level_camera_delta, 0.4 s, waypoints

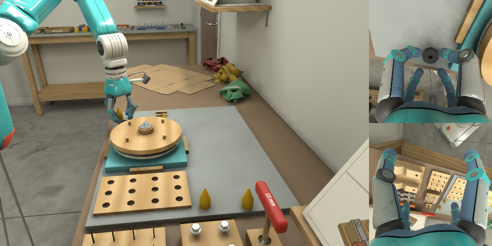R -270 104 202, 0 100 0, 40 0 92, 126, tips 0 -73 123, 72 0 123, 0 72 123, -72 0 123. L -204 373 809, 1 100 0, 90 -1 -43, 43, tips 0 28 123, 28 0 123, 0 -28 123, -28 0 123. Base. Camera 425, -1 45 89, 100 2 0

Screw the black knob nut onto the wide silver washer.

R500500500 L500524501500500500501t500500500i500500500m500500500r500500501 B500500500
